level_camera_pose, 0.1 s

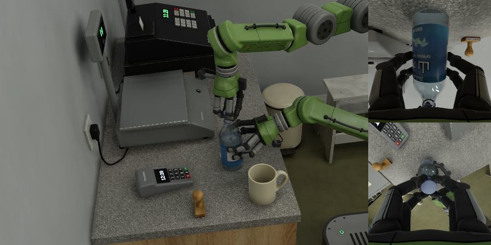R 40 822 1045, 0 100 4, 46 -3 89, 6, tips 20 -11 144, 18 11 143, -18 7 143, -18 -8 143. L 40 941 1044, -93 37 -9, 10 0 -100, 60, tips 19 38 146, 18 -38 146, -18 -37 146, -18 37 146. Camera 1031, -7 62 78, 99 11 0
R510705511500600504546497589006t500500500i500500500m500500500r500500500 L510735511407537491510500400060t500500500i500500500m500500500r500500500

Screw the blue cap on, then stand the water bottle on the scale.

R510706511500600504546497589000t498512494i500480490m500485492r500520488 L510735511407537491510500400045t500475494i500536489m500536489r500464489
